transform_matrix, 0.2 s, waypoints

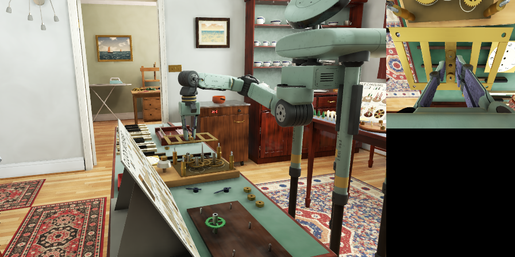R 587 -227 121, 0 -1 -100, 100 0 0, 22. Base. Camera 865 943 415, -24 -95 -22, -97 25 -2
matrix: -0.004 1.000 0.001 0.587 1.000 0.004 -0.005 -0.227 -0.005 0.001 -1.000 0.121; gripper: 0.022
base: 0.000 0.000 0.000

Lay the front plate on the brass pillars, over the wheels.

matrix: -0.018 1.000 -0.001 0.584 1.000 0.018 -0.003 -0.180 -0.003 -0.002 -1.000 0.156; gripper: 0.009
